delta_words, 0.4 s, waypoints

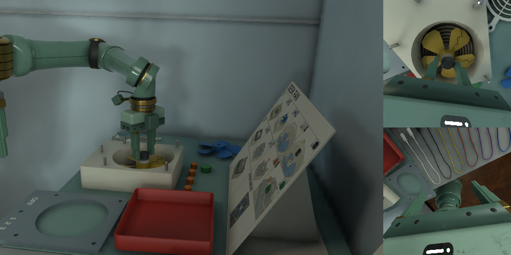R -293 191 401, 0 100 0, -37 0 -93, 110. L -117 355 849, 0 100 0, 68 0 73, 39. Base. Camera 1205, 1 31 95, 100 -3 0

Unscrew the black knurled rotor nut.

R right 0 tipaway 0 L away 1 cw 31 close 33 B500500500
